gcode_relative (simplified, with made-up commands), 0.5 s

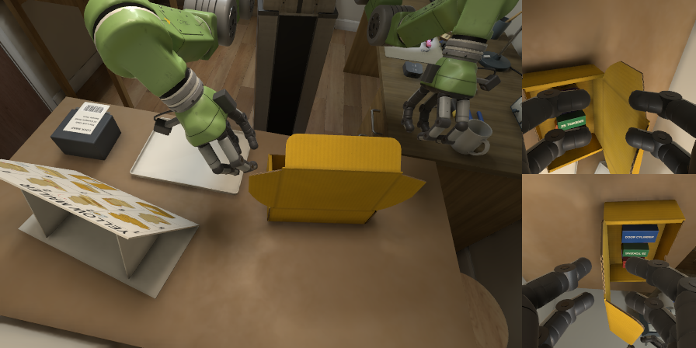R 611 -185 246, 4 53 -85, -100 5 -2, 30, tips 19 -23 147, 18 23 147, -18 23 146, -18 -23 147. L 558 174 244, 46 -14 -88, 89 -3 46, 30, tips 19 23 131, 18 -23 130, -18 -23 131, -18 23 131. Base. Camera 920 -183 642, -56 6 -82, 3 100 6

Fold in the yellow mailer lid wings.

T1 G91 G1 X0.5 Y0.2 Z-0.2 A0.0 B0.0 C0.0 S29.8
T2 G91 G1 X62.9 Y3.4 Z-12.4 A-22.5 B21.5 C-10.3 S29.6
